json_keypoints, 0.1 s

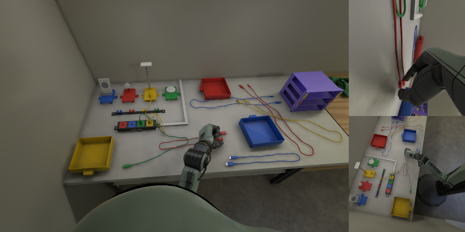R 433 -352 22, -2 -83 -56, 100 -6 5, 12, tips 20 34 148, 21 78 150, 8 53 90, -13 48 80. Base. Head -17 51. Camera 102 -22 720, 60 -18 -78, -29 -96 0
{"arm": {"points": [434.6, -253.1, 89.8, 416.6, -351.2, 21.3, 448.6, -353.0, 23.0], "thumb": [19.8, 34.2, 148.4], "index": [20.5, 78.0, 150.0], "middle": [7.9, 52.9, 89.8], "ring": [-13.5, 48.2, 79.5]}, "base": [0.0, 0.0, 0.000], "head": [-0.298, 0.899]}

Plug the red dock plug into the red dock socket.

{"arm": {"points": [434.6, -252.6, 78.4, 416.8, -351.5, 10.9, 448.7, -353.2, 12.5], "thumb": [19.7, 34.3, 148.4], "index": [20.5, 78.3, 149.8], "middle": [7.9, 52.9, 89.7], "ring": [-13.5, 48.2, 79.6]}, "head": [-0.295, 0.898]}
